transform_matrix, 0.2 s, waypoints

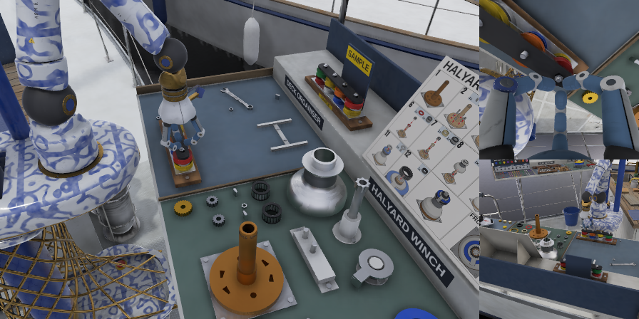R 333 -74 958, 0 0 -100, 6 -100 0, 13, tips 0 -15 133, 14 6 133, -10 9 133. Base. Camera 178 -838 1577, 29 69 -66, 92 -38 1
matrix: 0.998 0.056 -0.003 0.333 0.056 -0.998 -0.002 -0.074 -0.004 0.002 -1.000 0.958; gripper: 0.013; thumb: 0.000 -0.015 0.133; index: 0.014 0.006 0.133; middle: -0.010 0.009 0.133
base: 0.000 0.000 0.000

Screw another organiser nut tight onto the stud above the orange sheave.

matrix: 0.998 0.056 -0.006 0.333 0.056 -0.998 -0.003 -0.074 -0.006 0.003 -1.000 0.962; gripper: 0.022; thumb: 0.000 -0.019 0.133; index: 0.017 0.009 0.133; middle: -0.016 0.010 0.133
